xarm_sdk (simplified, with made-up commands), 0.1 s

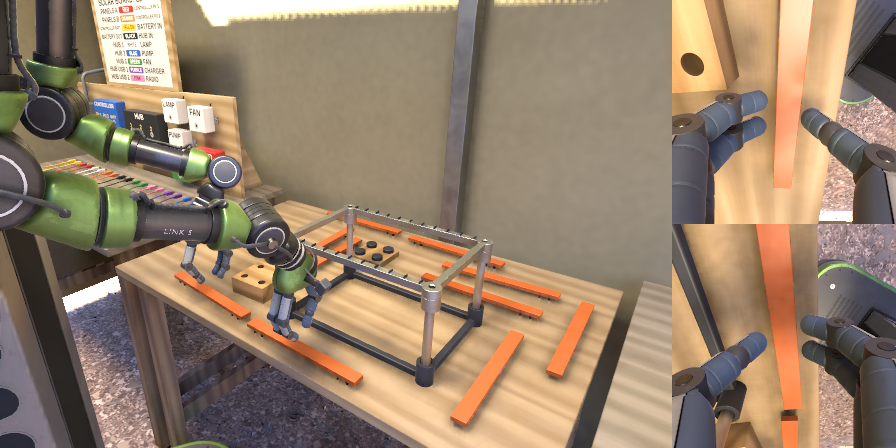R 364 -116 65, 0 0 -100, -86 -51 0, 26, tips 0 -22 146, 12 21 146, -12 21 147. L 227 153 64, 1 0 -100, -90 -43 -1, 26, tips 0 22 145, 12 -21 147, -12 -21 147. Base. Camera 199 -796 557, 31 87 -38, 94 -34 -1
right.set_servo_cartesian([363.9, -116.4, 64.9, 180.0, 0.1, -59.6])
right.set_gripper_position(177)
right.move_thumb(0.0, -22.3, 145.8)
right.move_index(11.5, 21.1, 146.2)
right.move_middle(-11.5, 21.2, 146.7)
left.set_servo_cartesian([227.1, 153.2, 64.1, -179.4, -0.1, -64.3])
left.set_gripper_position(177)
left.move_thumb(0.0, 22.2, 145.2)
left.move_index(11.5, -21.0, 146.5)
left.move_middle(-11.5, -21.2, 146.6)
base.move(0.0, 0.0, 0.0)

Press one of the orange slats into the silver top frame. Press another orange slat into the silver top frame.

right.set_servo_cartesian([363.8, -116.3, 63.6, 180.1, 0.2, -59.6])
right.move_thumb(0.0, -22.2, 145.8)
right.move_index(11.5, 21.1, 146.1)
right.move_middle(-11.5, 21.3, 146.6)
left.set_servo_cartesian([223.9, 152.8, 62.8, -179.7, -0.1, -62.5])
left.set_gripper_position(179)
left.move_thumb(0.0, 21.7, 145.1)
left.move_index(11.5, -21.8, 146.5)
left.move_middle(-11.5, -22.0, 146.9)
base.move(0.0, -0.1, 0.0)
